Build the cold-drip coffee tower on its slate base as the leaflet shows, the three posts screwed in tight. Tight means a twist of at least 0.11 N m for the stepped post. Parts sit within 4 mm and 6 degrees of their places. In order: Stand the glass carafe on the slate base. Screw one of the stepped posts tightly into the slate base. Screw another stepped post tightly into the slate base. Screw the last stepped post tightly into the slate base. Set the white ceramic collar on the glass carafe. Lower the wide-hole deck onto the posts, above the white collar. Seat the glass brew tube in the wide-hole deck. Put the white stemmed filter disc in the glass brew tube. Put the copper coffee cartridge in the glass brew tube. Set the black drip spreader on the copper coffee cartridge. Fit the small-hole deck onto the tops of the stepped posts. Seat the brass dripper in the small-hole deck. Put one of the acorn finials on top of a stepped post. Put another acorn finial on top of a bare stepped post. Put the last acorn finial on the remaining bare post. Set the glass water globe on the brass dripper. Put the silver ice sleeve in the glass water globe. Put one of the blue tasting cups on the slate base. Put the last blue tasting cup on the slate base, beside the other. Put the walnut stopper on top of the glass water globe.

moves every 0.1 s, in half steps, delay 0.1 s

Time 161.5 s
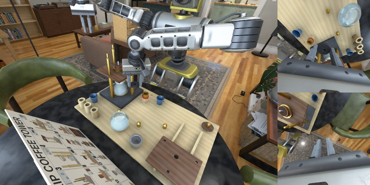C540 R435553436500600500400500497017e449526501 L498585372499599517400500498041e566522345

L435432585500552500500
L438454585500530500500
L445472581500506500500
L454490574501488502500
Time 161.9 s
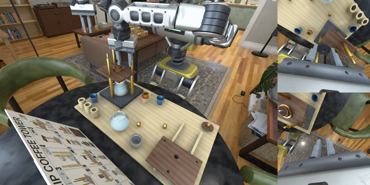C540 R435553436500600500400500497017e449526501 L486572390505599516404501529041e550519359

L459502567501480502500
L473516548500480500500
L484526528500486500500
L492520512501492502500
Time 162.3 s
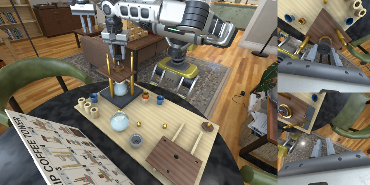C540 R435553436500600500400500497017e449526501 L478573402503599517401501517041e544520367

hold
hold
hold
L502502499
L502504499
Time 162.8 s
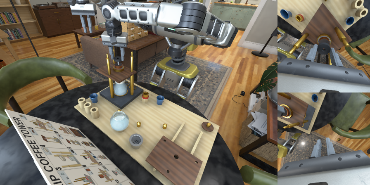C540 R435553436500600500400500497017e449526501 L478575403502598517401500514041e544521367

L500508500
L500512500
L501518502
L500522500
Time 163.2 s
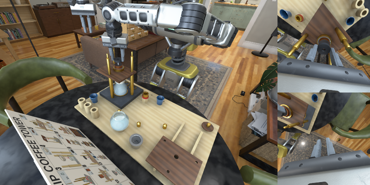C540 R435553436500600500400500497017e449526501 L478577403502598517401500514041e543522366

L500522500
L500518500
L500510500
L500504500
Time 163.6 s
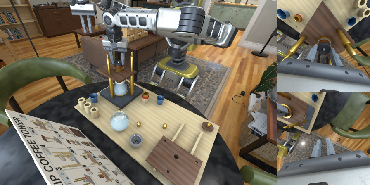C540 R435553436500600500400500497017e449526501 L478581403502598517401500514041e543524366

hold
hold
L500502500499500498515
L500502500499500498512
L500500500
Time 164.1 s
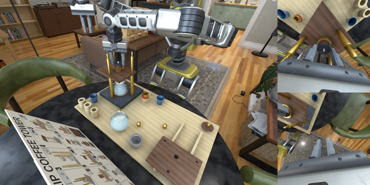C540 R435553436500600500400500497017e449526501 L478582403503598517401501514056e543524366

hold
L499488498
L500470497
L504458489498504501500
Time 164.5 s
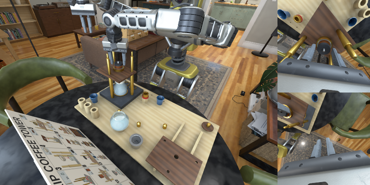C540 R435553436500600500400500497017e449526501 L478580403503599517401501514053e543523366

L511456475491508502500
L522466461483514504500
L532482448475520505500
L542498432469524507500
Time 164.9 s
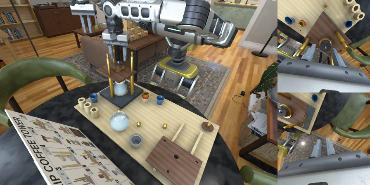C540 R435553436500600500400500497017e449526501 L481572397502600508402500522053e548516364

L548512417465526514500
L553520407461524519500
L558526403462522523500e585470446
L561530398466520528490e598478443
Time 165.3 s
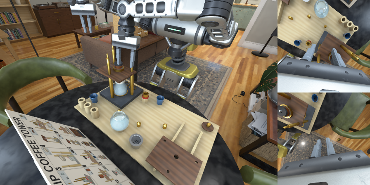C540 R435553436500600500400500497017e449526501 L492575379490598482408497539053e563510353

L564532393470516533500e611494440
L568530390475508536500e622510441
L569526392482502538500e632526446
L569522392489494540500e641542454
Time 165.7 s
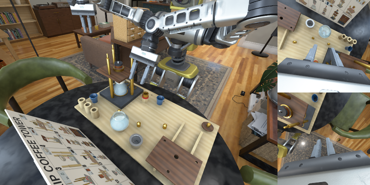C540 R435553436500600500400500497017e449526501 L506581355464586465415484549043e589511340

L569518392496486539500e650558465
L570516390502480540500e651572482
L573514391506476542500e653582501
L574516392512474542500e646592520
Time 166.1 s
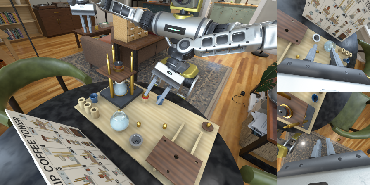C540 R435553436500600500400500497017e449526501 L520585332444572458418460541043e621526336

L578520394516474544500e635586539
L579526398517478543500
L577530408517484543500
L571534423517492540500
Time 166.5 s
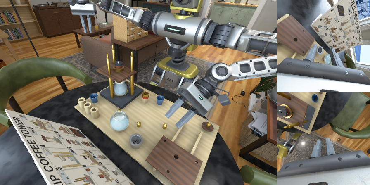C540 R435553436500600500400500497017e449526501 L537590310431557455430431521043e646541346

L564538439516500536500
L553540454514506530500
L546538465512510527500
L541536471510512525500
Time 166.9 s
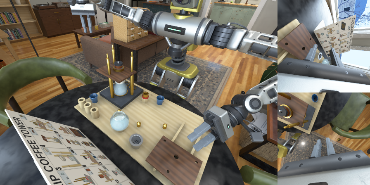C540 R435553436500600500400500497017e449526501 L550599298418543462450414512043e652545351

L539538475512516524500
L538544479511520522500
Re500500500 L537544482511522522500e466518474
L535544486512522521500
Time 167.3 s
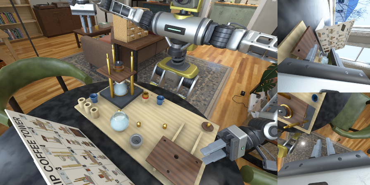C540 R435553436500600500400500497017e449526501 L559608293408530476467406510043e647547347

L534546490514522520500
L529542491511522520500
L526542494510524518500
L519538495510522515500
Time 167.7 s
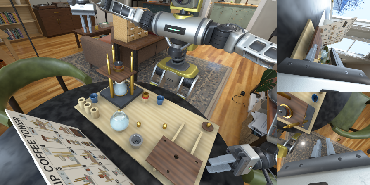C540 R435553436500600500400500497017e449526501 L566617291402518494482402505043e634556340

L513534497509520511500
L504526499506516511500
L496518501504510507500
L491510502503504503500
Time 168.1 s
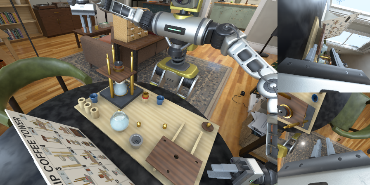C540 R435553436500600500400500497017e449526501 L568624291401509509491400501043e621571339

L494502499
hold
hold
hold
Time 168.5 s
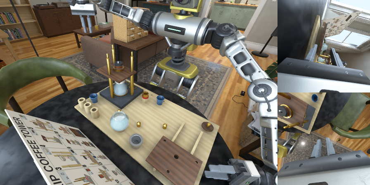C540 R435553436500600500400500497017e449526501 L567625291401508509492400501043e620572340

L483500501
L463502502498500501500
L450502505
L449502504
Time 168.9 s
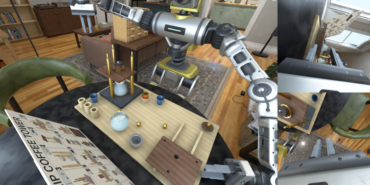C540 R435553436500600500400500497017e449526501 L560625291401508509492400501043e618571339

L454502504
L466502502
L483500501
hold
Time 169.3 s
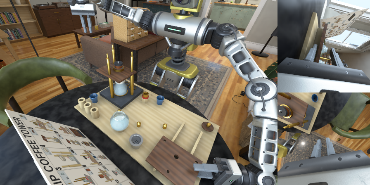C540 R435553436500600500400500497017e449526501 L553625292401508509492400501043e616571338

L500500500
hold
L500500500500500500460
L500500500500500500460
L500500500500500500477
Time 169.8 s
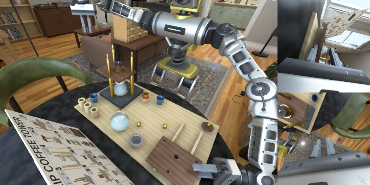C540 R435553436500600500400500497017e449526501 L553625292401508509492400501010e616571338

hold
L500496500
L500478500501500504500
L500458500501500507500
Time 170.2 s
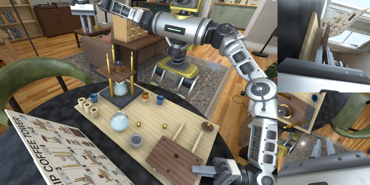C540 R435553436500600500400500497017e449526501 L553625292401508509492400501009e617569338

L500442500500500510500
L500438503502500512500
L490434510502498509500
L479434522501496504500
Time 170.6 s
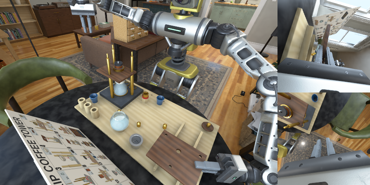C540 R435553436500600500400500497017e449526501 L553613292400501509499400500009e624560337

L465438539500494503500
L450444556501492502500
L436444573501490502500
L428442585501488502500
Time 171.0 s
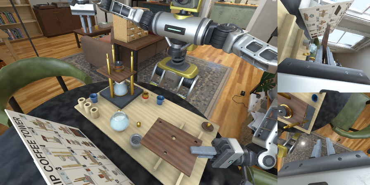C540 R435553436500600500400500497017e449526501 L544600302400501503499400500009e636550340

L422442590501490502500
L419442593498492501500
L419438593
L423434592501500502500
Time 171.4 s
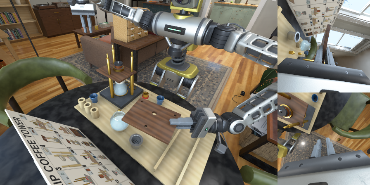C540 R435553436500600500400500497017e449526501 L527588321400501495499400501009e640549342

L426428589501506502500e476498486
L428424588501512502500e463494481
L429416587501516502500e455486477
L433414589501520502500
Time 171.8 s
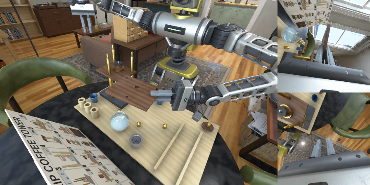C540 R435553436500600500400500497017e449526501 L511572339400501500499400500009e633548338

L438414592500522503500
L445422597501520502500
L450438603501514502500e416418483
L455456609
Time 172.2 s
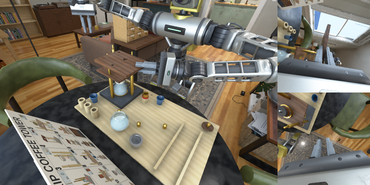C540 R435553436500600500400500497017e449526501 L498555359401500515500400500009e618536334

L460480616500498500500
L468502615502494499500
L475520596500492500500e381466515
L483530571500492500500e397494517
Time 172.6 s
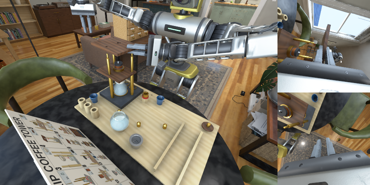C540 R435553436500600500400500497017e448526501 L490552384401500513500400500009e593523335

L490534542e434516508
L497532518501498502500
L500518503
hold
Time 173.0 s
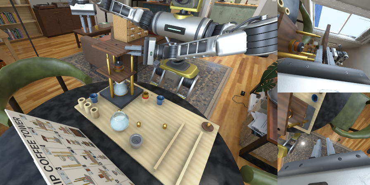C540 R435553436500600500400500497017e449526501 L489559391400500510500400500009e583526336

hold
L500500500
L500500500
L500500500
L500502500
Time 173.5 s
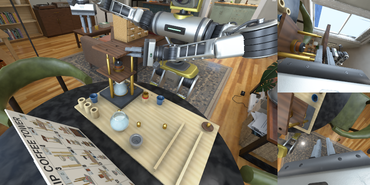C540 R435553436500600500400500497017e449526501 L488559391400500510500400500009e583526336

L502508499
L502512499
L500518500
L498524501
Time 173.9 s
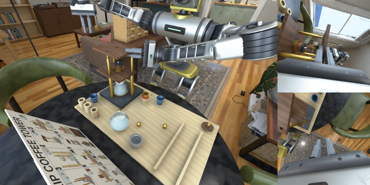C540 R435553436500600500400500497017e449526501 L489561391400500510500400500009e583529336

L500528500
L500526500
L500518500
L500508500
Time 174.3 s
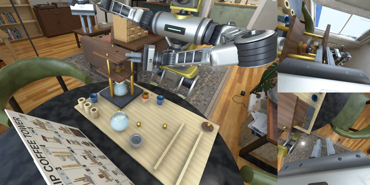C540 R435553436500600500400500497017e449526501 L488567391400500510500400500009e582534335

hold
hold
L500502500500500500515
L500502500500500500514
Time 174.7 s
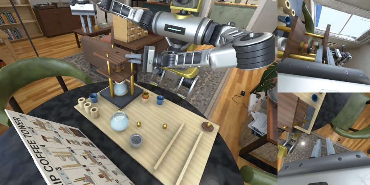C540 R435553436500600500400500497017e449526501 L488568391400500510500400500024e582534335

hold
hold
L504500489e509490498
L509500470
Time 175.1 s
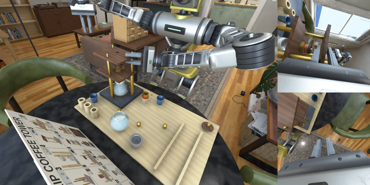C540 R435553436500600500400500497017e449526501 L489568391400500510500400500023e582533335

L512500451
L514500445
L516504450496502498500
L518512462488504495500e555506494
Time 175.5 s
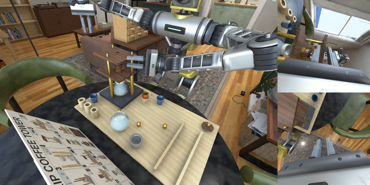C540 R435553436500600500400500497017e449526501 L492568380401500510500400501023e594533333

L526526466470510489500e564506496
L540546464449520482500e580502499
L550562464433530475500e582500505
L553570467423538473500
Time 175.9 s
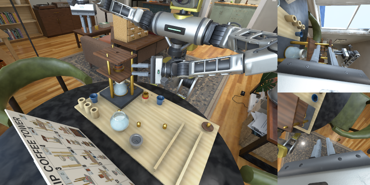C540 R435553436500600500400500497017e449526501 L500577372404518520490407535023e610534333

L548570473423544473525
L536570478426546470500
L519566495434544467500
L501560514441540463500
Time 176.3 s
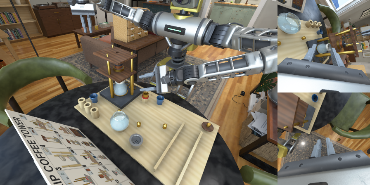C540 R435553435500600500400500497017e449526501 L507592368420552531493441581048e611526334

L494550521447534464500
L500534518466522474500e404420540
L503518513483510486500e461476516
L504510507489506493500e486504501
